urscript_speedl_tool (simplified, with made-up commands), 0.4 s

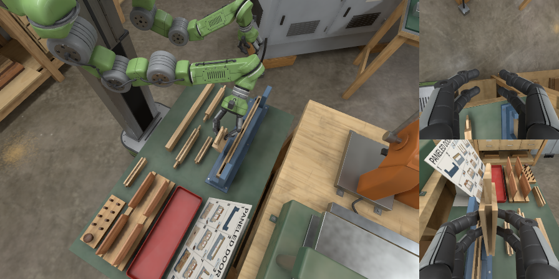R 59 724 360, -34 65 -68, -89 0 45, 15, tips 18 -14 145, 18 16 146, -18 16 146, -18 -15 145. L 224 805 886, 35 93 9, 82 -25 -51, 35, tips 18 25 147, 18 -25 146, -18 -25 146, -18 25 146. Base. Camera 972, 1 91 42, 100 -1 0

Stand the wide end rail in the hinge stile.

right: speedl(in_tool([0.089, -0.078, 0.046, 0.00, 0.59, -0.01]), a=5)
right: rq_move(255)
right: set_thumb([0.000, 0.000, 0.000])
right: set_index([0.000, 0.000, 0.000])
right: set_middle([0.000, 0.000, 0.000])
right: set_ring([0.000, 0.000, 0.000])
left: speedl(in_tool([0.000, 0.000, 0.001, 0.00, 0.00, 0.00]), a=5)
left: rq_move(185)
left: set_thumb([0.000, 0.000, 0.000])
left: set_index([0.000, 0.000, 0.000])
left: set_middle([0.000, 0.000, 0.000])
left: set_ring([0.000, 0.000, 0.000])
set_base([0.000, 0.000, 0.000])
